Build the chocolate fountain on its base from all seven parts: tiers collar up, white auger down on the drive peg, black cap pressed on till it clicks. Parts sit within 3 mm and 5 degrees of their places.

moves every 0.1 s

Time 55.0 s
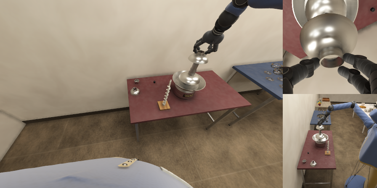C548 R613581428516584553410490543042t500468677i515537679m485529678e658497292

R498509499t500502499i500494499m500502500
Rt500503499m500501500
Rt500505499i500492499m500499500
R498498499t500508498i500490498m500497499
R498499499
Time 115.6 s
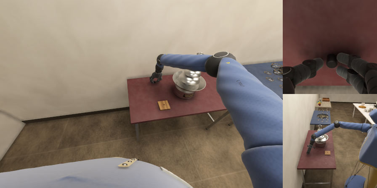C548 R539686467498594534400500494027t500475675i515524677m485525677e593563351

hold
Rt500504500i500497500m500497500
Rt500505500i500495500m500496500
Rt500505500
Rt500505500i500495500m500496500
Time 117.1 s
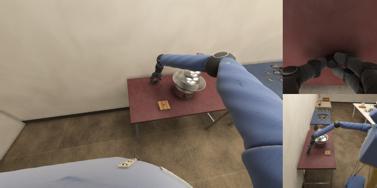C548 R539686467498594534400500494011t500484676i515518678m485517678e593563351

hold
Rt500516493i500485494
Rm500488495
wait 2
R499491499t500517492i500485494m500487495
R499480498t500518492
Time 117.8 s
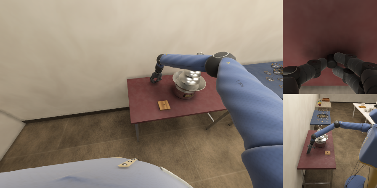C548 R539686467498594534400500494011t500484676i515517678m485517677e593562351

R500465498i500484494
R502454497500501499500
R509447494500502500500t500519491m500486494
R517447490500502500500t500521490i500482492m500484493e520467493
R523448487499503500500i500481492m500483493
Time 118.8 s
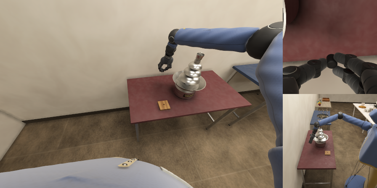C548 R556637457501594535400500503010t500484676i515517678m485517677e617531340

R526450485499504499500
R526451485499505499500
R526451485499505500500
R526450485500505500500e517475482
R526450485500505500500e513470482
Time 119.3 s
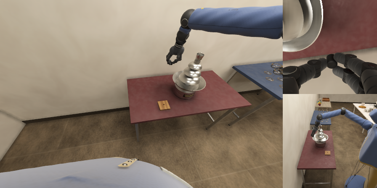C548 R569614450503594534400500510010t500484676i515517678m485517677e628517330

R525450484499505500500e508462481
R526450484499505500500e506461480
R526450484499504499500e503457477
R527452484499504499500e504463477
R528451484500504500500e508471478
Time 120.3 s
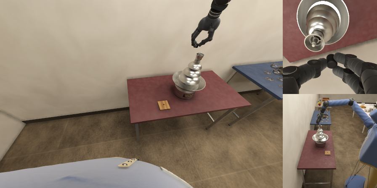C548 R604567432508594533403500525010t500484676i515517678m485517677e640482302

R529509483500502499500
R516518490
R505517496
R498510499
hold
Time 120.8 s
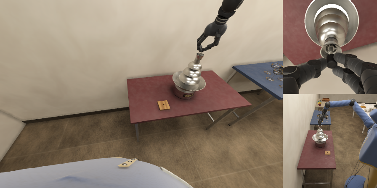C548 R612574427509594533404500527010t500484676i515517678m485517677e646486298

hold
hold
hold
hold
R499499500500500501500
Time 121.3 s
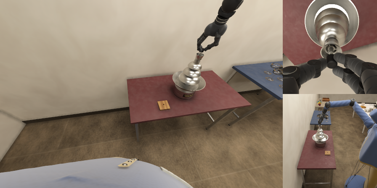C548 R612574427510594533404501527010t500484676i515517678m485517677e646486298

R500500500500500503500
R501501500500500504500
R501502500500500504500
R499502500500500503500
R498503500
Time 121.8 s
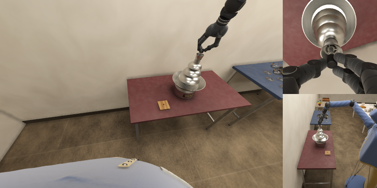C548 R613576427504594533404495527010t500484676i515517678m485517677e649489297

R498503499
R498503499
R499502499
R499503499
R499502499
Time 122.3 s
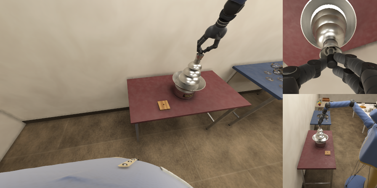C548 R613578428504594533404495527010t500484676i515517678m485517677e650490298

hold
hold
R498504499e499502503
R498508499
R499511499
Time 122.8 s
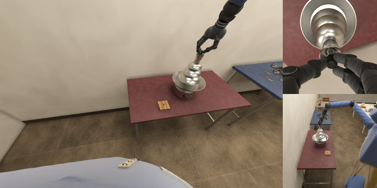C548 R613579428504594533404495527010t500484676i515517678m485517677e650490298

R500514500
R500514500
hold
hold
R499510500
R499506500
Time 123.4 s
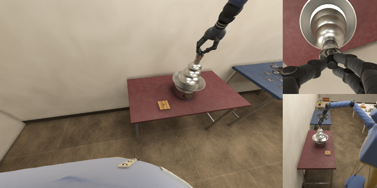C548 R613579428504594534404494527010t500485675i515517677m485517677e651491299

R499503500
R499501500t500516493i500486495m500488496
R499500499t500506498i500495499m500496499
Rt500499500i500501500m500501500
Rt500498500i500502500m500502500
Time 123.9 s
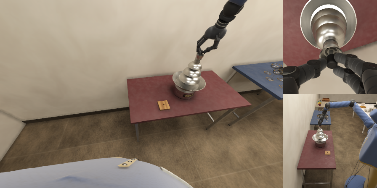C548 R613579428504594533404494527013t500483676i515519678m485518678e650490298

Rt500497500i500503500m500503500
Rt500496500i500504500m500504500
Rt500488500i500511500m500510500
Ri500511500m500510500
Ri500506500m500506500
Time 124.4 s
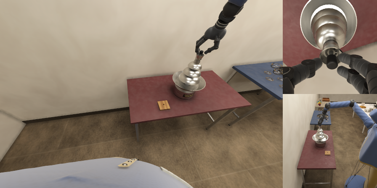C548 R613579427504594533404495527035t500471676i515529678m485528678e650490298

hold
Ri500499500
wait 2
R498492496501499499500
R497485492502498498500
R497478486504497498500
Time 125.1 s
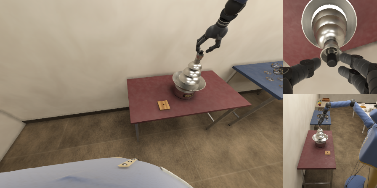C548 R613576425505594535403496525037t500470676i515529678m485529678e651489296

R496475479506496497500t500494500i500505500m500505500e514492475
R495477468508495497500t500488500i500512500m500512500e521493465
R494480459508494496500e526497457
R494484455508494497500e527502456
R494486458507495497500e525504459
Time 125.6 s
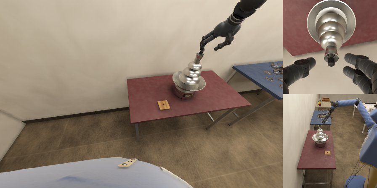C548 R611566410506588547401499516059t500459676i515540678m485540678e661485276

R495489468505496498500e518504470
R496492479503497498500
R497496490
hold
hold
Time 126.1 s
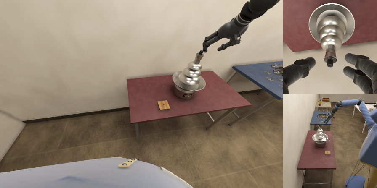C548 R610563400507585552401501512060t500458676i515541678m485541678e666486267

hold
hold
hold
hold
hold
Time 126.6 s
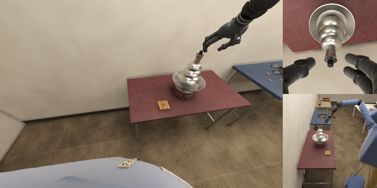C548 R610563400507585552401500512060t500458676i515541678m485541678e666486267

hold
hold
hold
hold
hold
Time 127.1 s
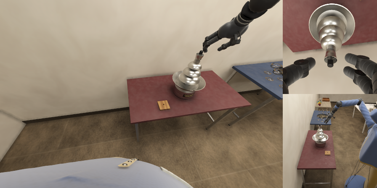C548 R610563400507585552401500512060t500458676i515541678m485541678e666486267

done
